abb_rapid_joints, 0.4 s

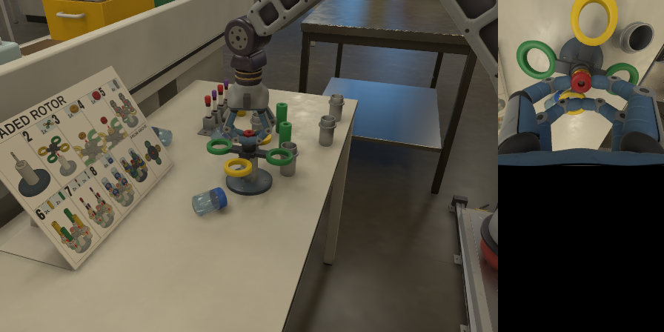R joints 15 36 93 0 51 152, 873 -153 130, 0 -1 -100, -97 -24 0, 22, tips 18 -18 131, 18 20 131, -18 5 129, -18 -5 130. Torso joints 385. Base. Camera 598 687 601, 26 -81 -52, -95 -31 0
MoveAbsJ [14.6,36.0,92.6,-0.3,51.0,151.9], vmax, fine, tool0;
g_MoveTo 22.0;
Set_thumb [18.4,-18.3,130.8];
Set_index [18.4,19.7,130.6];
Set_middle [-18.4,5.4,129.4];
Set_ring [-18.4,-5.3,129.8];
Set_torso [384.9];
Set_base [0.0,0.0,0.0];

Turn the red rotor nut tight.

MoveAbsJ [14.6,36.2,92.2,-0.3,51.2,159.3], vmax, fine, tool0;
g_MoveTo 7.0;
Set_thumb [18.4,-9.8,126.3];
Set_index [18.4,8.3,125.7];
Set_middle [-18.4,-4.1,123.9];
Set_ring [-18.4,4.2,124.3];
Set_base [0.0,0.1,0.0];
